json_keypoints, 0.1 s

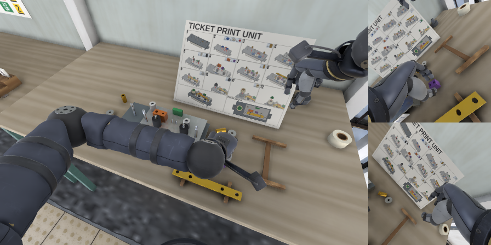R 489 -290 1053, 0 0 -100, 100 -9 0, 24, tips 15 20 124, 15 74 126, 7 44 74, -10 40 66, -21 39 60. L 399 -127 885, 9 -6 -99, -85 52 -11, 27, tips 15 -26 124, 23 -67 126, 6 -68 125, -10 -40 66, -21 -39 60. Base. Head 0 50. Camera 139 -12 1374, 64 1 -77, 0 -100 -1
{"right": {"points": [489.0, -290.6, 1172.7, 467.6, -288.3, 1052.7, 511.0, -292.2, 1052.8], "thumb": [15.4, 20.2, 124.4], "index": [15.2, 73.9, 125.7], "middle": [6.6, 43.6, 74.1], "ring": [-10.1, 40.1, 66.1], "little": [-21.4, 38.8, 59.5]}, "left": {"points": [388.3, -120.8, 1004.5, 379.3, -115.3, 882.7, 418.9, -139.7, 887.6], "thumb": [15.1, -25.9, 124.5], "index": [23.5, -67.2, 125.6], "middle": [6.2, -68.1, 125.3], "ring": [-10.2, -40.2, 65.6], "little": [-21.5, -38.9, 59.6]}, "base": [0.0, 0.0, 0.000], "head": [0.000, 0.873]}

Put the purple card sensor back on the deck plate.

{"right": {"points": [489.0, -290.6, 1172.7, 467.5, -288.2, 1052.7, 511.0, -292.1, 1052.8], "thumb": [15.5, 20.1, 124.4], "index": [15.1, 73.8, 125.6], "middle": [6.6, 43.7, 74.2], "ring": [-10.2, 40.0, 66.0], "little": [-21.0, 38.8, 59.6]}, "left": {"points": [387.8, -121.1, 997.1, 382.1, -117.7, 875.7, 414.4, -137.6, 879.7], "thumb": [15.0, -29.4, 124.5], "index": [23.5, -61.2, 125.6], "middle": [6.2, -63.2, 125.3], "ring": [-10.3, -40.1, 65.7], "little": [-21.4, -39.4, 59.5]}, "base": [-0.1, 0.0, 0.000]}
